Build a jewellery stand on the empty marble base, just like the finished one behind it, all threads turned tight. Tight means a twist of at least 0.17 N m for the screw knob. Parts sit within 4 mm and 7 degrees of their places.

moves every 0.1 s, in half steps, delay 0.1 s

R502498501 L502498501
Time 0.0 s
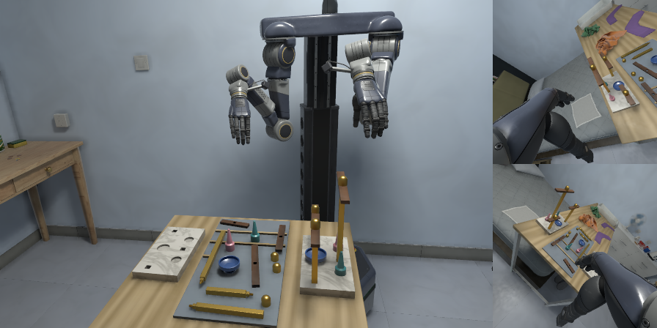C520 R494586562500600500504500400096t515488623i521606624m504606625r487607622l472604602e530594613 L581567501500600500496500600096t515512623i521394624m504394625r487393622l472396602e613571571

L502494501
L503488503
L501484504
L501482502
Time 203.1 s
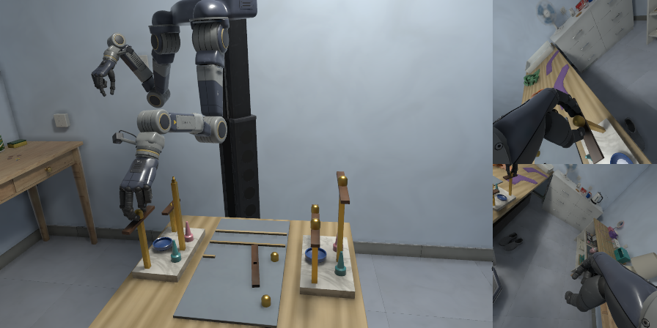C520 R345551641500600500454501411015t515526624i515568625m506543574r490541566l479539559e389563684 L425602453500600500518500598028t515475625i524431626m506432625r490460565l478461559e465574545

L500498500500400500500
L502500499500400500500
L502500499501400498500e446464438
L502498499502400499500
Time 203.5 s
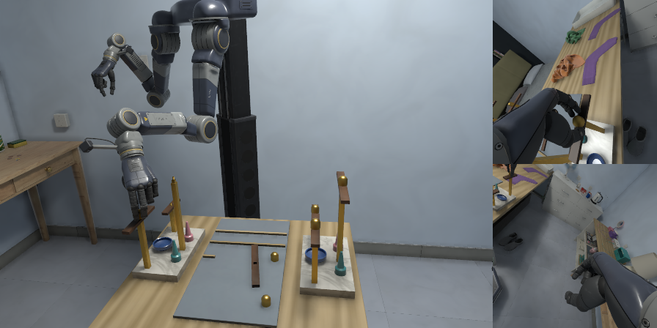C520 R344551641500600500454501411015t515526624i515568625m506543574r490541566l479539559e389563684 L425602453499600500445500584028t515475625i524431626m506432625r490460566l478461559e456570538

L502496499500400500500
L501498502500402500500
L502498501500406500500
L502498501502440499500
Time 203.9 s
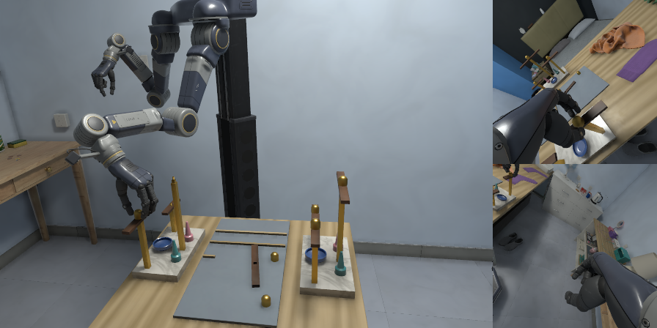C520 R344551641500600500454501411015t515526624i515568625m506543574r490541566l479539559e389563684 L425602453500600500401500514028t515475625i524431626m506432625r490460566l478461559e439556521

L501498502502480499500
hold
hold
hold
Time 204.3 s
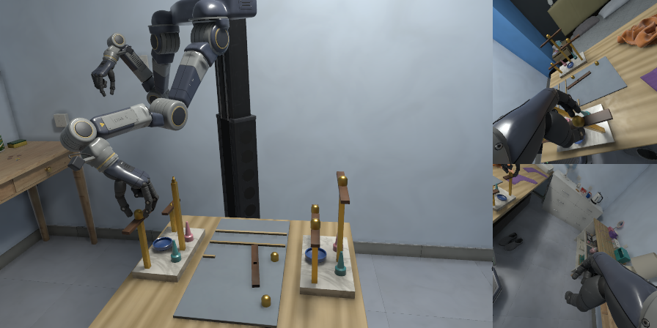C520 R345551641500600500454501411015t515526624i515568625m506543574r490541566l479539559e389563684 L425602453500600500400500496028t515475625i524431626m506432625r490460566l478461559e438553519

L502500501
hold
hold
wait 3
L504500501
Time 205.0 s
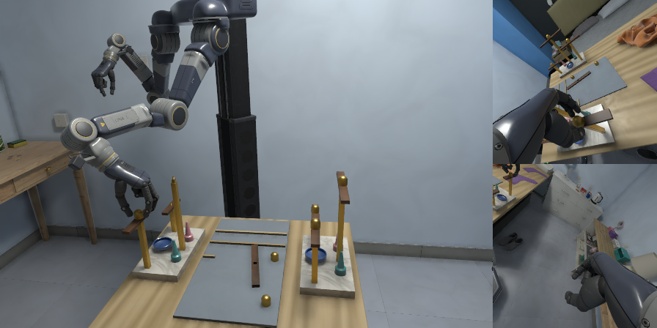C520 R345551641500600500454501411015t515526624i515568625m506543574r490541566l479539559e389563684 L425602453500600500400500496028t515475625i524431626m506432625r490460566l478461559e438553519

hold
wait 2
Lt500495500i499507500m500505500
hold
Lt500495500i500507499m500505500
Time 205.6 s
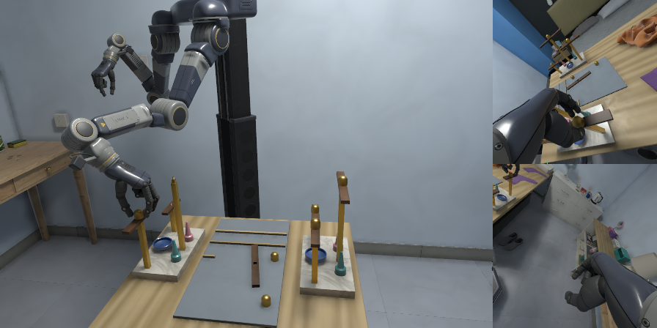C520 R345551641500600500454501411015t515526624i515568625m506543574r490541566l479539559e389563684 L425602453500600500400500496026t515474625i524433626m506433625r490460566l478461559e438553519

Lt500495500i500507499m500505500
Lt499500500i500502500m500505500
L501498502t500491498i499504499m500503499
Lt502475491i498511496m499509495r500500498l501499498
